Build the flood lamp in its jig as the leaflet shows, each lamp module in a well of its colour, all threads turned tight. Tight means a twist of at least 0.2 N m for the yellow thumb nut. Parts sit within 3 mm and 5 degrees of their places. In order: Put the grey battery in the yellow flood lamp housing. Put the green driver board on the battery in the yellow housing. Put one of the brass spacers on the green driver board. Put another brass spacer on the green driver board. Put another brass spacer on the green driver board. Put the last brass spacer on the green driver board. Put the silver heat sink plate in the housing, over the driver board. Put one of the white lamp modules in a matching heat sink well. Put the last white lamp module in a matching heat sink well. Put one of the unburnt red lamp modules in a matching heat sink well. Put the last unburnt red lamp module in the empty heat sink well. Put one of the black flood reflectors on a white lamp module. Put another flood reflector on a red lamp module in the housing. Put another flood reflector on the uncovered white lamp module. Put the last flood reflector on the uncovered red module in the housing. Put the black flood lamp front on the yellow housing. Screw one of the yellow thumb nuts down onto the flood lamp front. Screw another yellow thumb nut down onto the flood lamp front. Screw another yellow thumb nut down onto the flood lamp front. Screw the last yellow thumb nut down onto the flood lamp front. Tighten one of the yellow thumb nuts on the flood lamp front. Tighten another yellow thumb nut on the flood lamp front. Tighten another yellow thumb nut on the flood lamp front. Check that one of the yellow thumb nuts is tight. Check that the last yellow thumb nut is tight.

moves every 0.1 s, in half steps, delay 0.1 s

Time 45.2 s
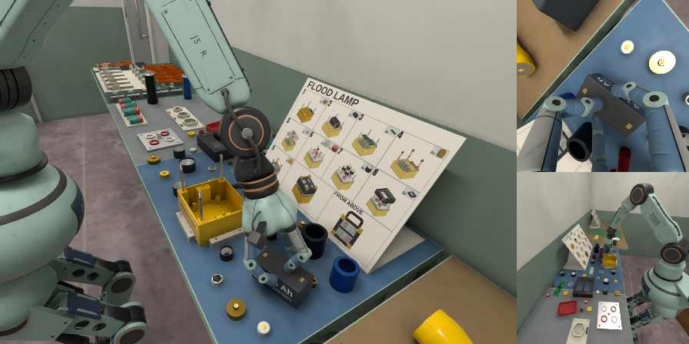C532 R519600333533591473430542558028t500492635i528506644m472505644e447476370

R498474502502502500500t500491506i475496490m525496490
R496454502504508500500i476497490m525497490
R492444505516530497500i476497490m524497490
R493444509528552496500t500499501m525496490
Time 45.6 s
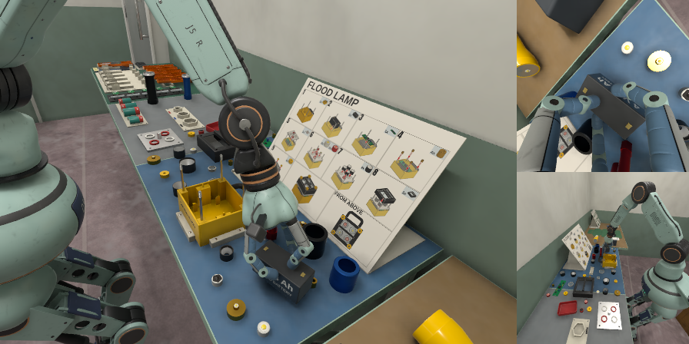C532 R519595333532591474432541560033t500486640i528506645m471506645e445473371

R493448513532564498500i475496490
R491452513532566498500t500500499m525496489
R491448513532570500500
R489448511532574502500
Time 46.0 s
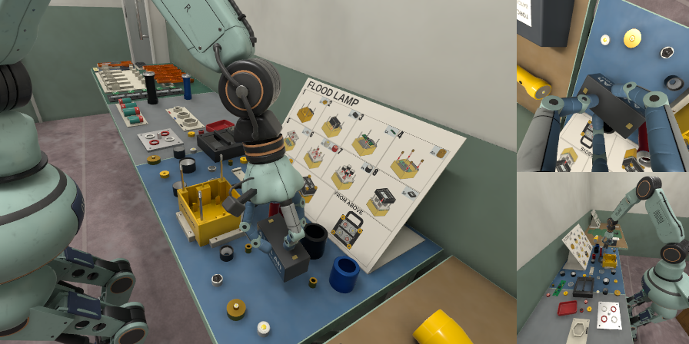C532 R517584336525595481467526591033t500485640i529506645m472507645e440468371

R491448511532578504500t500501500i474495489m526495489
R491452511531580506500t500503499i471494486m528493486
R489452515529582510500t500504498i470493485m530492485
R485452517527584512500
